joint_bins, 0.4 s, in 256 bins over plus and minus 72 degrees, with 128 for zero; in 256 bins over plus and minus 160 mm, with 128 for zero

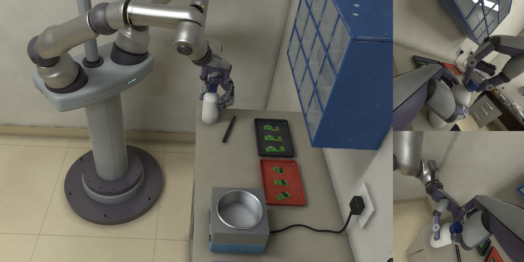R joints -32 58 38 11 71 -54, 580 105 148, 2 -1 -100, 14 99 0, 3, tips 16 32 136, 24 70 137, 5 32 88, -11 28 78. L joints -1 35 131 -31 -56 71, 581 102 93, 31 -92 -25, -95 -32 -1, 45, tips 17 -21 137, 25 -81 138, 5 -84 137, -15 -84 134. Camera 1283 -655 952, -51 50 -70, 67 74 5

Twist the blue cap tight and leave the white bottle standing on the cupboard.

123 113 164 111 93 165 0 128 122 131 129 134 131 128 127 123 128 128 124 128 128 128 128 128 128 73 127 128 128 128 128 128 128 128 128 128 128 128
